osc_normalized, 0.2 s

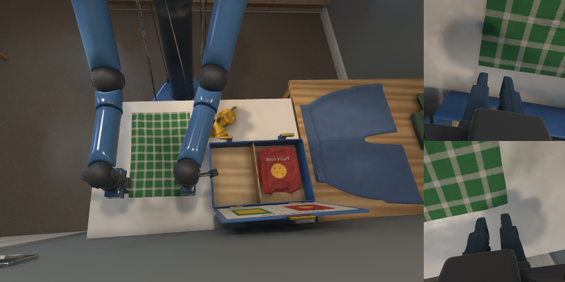R 649 -200 95, 6 0 -100, 100 -3 6, 18. L 652 45 98, 5 1 -100, -100 3 -5, 18. Base. Camera 751 64 947, -31 9 -95, 6 100 7

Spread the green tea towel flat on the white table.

[-0.001, 0.001, -0.113, 0.000, 0.000, 0.000, 0.62, 0.001, 0.000, -0.119, 0.000, 0.000, 0.000, 0.62, 0.000, 0.000, 0.000]
